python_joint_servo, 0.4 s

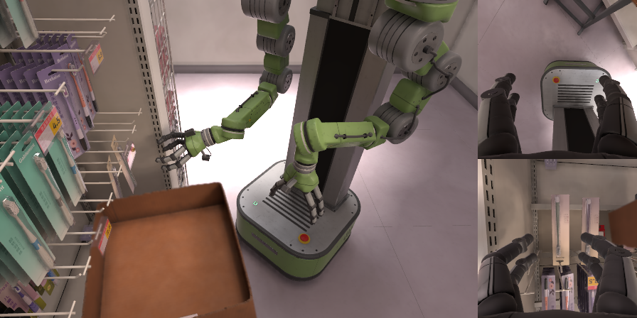R joints -11 -32 5 116 99 62 148, 431 -313 610, 73 -59 -35, 63 78 -1, 74, tips 19 -45 146, 18 45 147, -18 44 147, -18 -44 147. L joints -21 -56 61 102 129 136 -120, 277 123 591, 0 0 -100, 0 -100 0, 126, tips 18 74 147, 18 -74 147, -18 -74 147, -18 74 147. Torso joints 462. Camera 841 398 1320, -54 -49 -68, -68 73 2
right.servo_j([-0.192, -0.555, 0.082, 2.027, 1.722, 1.074, 2.582])
right.gripper.move(0.074)
right.move_thumb(0.019, -0.045, 0.146)
right.move_index(0.018, 0.045, 0.147)
right.move_middle(-0.018, 0.044, 0.147)
right.move_ring(-0.018, -0.044, 0.147)
left.servo_j([-0.360, -0.986, 1.059, 1.785, 2.257, 2.365, -2.095])
left.gripper.move(0.126)
left.move_thumb(0.018, 0.074, 0.147)
left.move_index(0.018, -0.074, 0.147)
left.move_middle(-0.018, -0.074, 0.147)
left.move_ring(-0.018, 0.074, 0.147)
torso.move(0.462)

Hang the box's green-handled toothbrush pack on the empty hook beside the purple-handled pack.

right.servo_j([-0.323, -0.643, 0.126, 2.145, 1.733, 1.273, 2.482])
right.gripper.move(0.126)
right.move_thumb(0.019, -0.073, 0.147)
right.move_index(0.018, 0.074, 0.146)
right.move_middle(-0.018, 0.073, 0.146)
right.move_ring(-0.018, -0.073, 0.146)
